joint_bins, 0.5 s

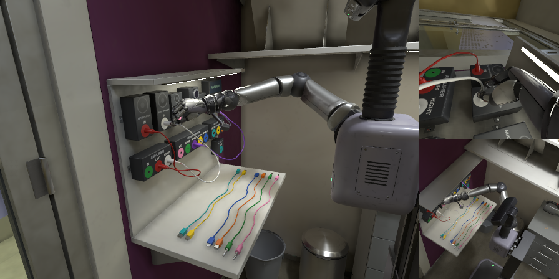R joints 124 43 61 102 -16 4 -88, 593 20 356, 77 31 -56, 8 82 57, 0, tips 17 28 105, 19 42 105, 6 38 53, -9 37 47. Torso joints 802. Base. Camera 144 675 534, 42 -86 -30, -90 -43 -4

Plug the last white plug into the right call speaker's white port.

126 127 129 126 127 127 128 0 129 131 126 129 124 126 128 128 128 128 128 128 128 128 128 128
